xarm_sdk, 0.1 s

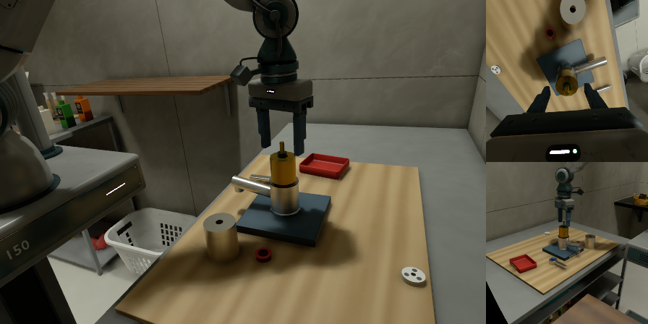R 487 274 177, -1 0 -100, -96 29 1, 67. Base. Camera 681 -249 392, -43 81 -40, 90 43 -10
arm.set_servo_cartesian([486.7, 274.3, 176.6, 179.7, -0.1, -107.0])
arm.set_gripper_position(517)
base.move(0.0, 0.0, 0.0)

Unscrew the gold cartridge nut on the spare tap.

arm.set_servo_cartesian([485.8, 274.6, 150.5, 179.7, -0.1, -107.0])
base.move(0.1, 0.0, 0.0)
